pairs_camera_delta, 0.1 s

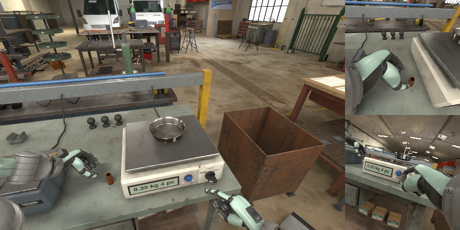R 139 306 524, -56 44 70, -23 -89 38, 0, tips 33 78 95, 29 110 121, 6 40 64, -10 38 59. L -283 196 599, 55 63 55, 34 43 -83, 42, tips 15 -19 124, 21 -75 125, 4 -75 125, -12 -76 122. Camera 579, -1 -84 -54

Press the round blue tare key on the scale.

R: position x=-29 y=+5 z=+20 rotation rx=+3.0 ry=-1.2 rz=-2.8 grip=+1 thumb thumb_x=+0 thumb_y=+0 thumb_z=+0 middle middle_x=+0 middle_y=+0 middle_z=+0 ring ring_x=+0 ring_y=+0 ring_z=+0 | L: position x=+0 y=+0 z=+0 rotation rx=-0.5 ry=+0.0 rz=+0.1 grip=+1 thumb thumb_x=+0 thumb_y=+0 thumb_z=+0 index index_x=+0 index_y=+0 index_z=+0 middle middle_x=+0 middle_y=+0 middle_z=+0 ring ring_x=+0 ring_y=+0 ring_z=+0
